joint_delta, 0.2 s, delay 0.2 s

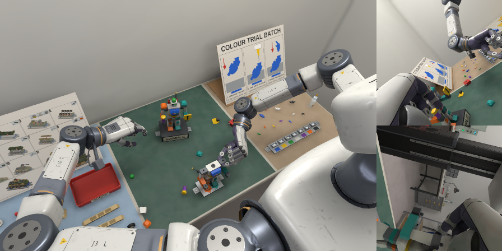R joints 82 37 -125 94 -13 61 -16, 364 -39 150, -3 89 -45, -100 -1 5, 5, tips 14 32 124, 16 59 125, 7 45 62, -10 43 56, -22 42 51. L joints 73 59 -93 83 -23 55 84, 543 205 232, 5 -50 -87, -8 86 -50, 20, tips 15 -22 125, 15 -72 125, 6 -43 74, -10 -40 66, -21 -39 60. Torso joints 805. Base. Camera 40 340 960, 51 -34 -79, -50 -87 5

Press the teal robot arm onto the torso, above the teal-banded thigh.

R498502499503500488503495t506528489i505473487m500500500r500500500l500500500 Lt500501500i500500500m500500500r500500500l499500500 B500500500
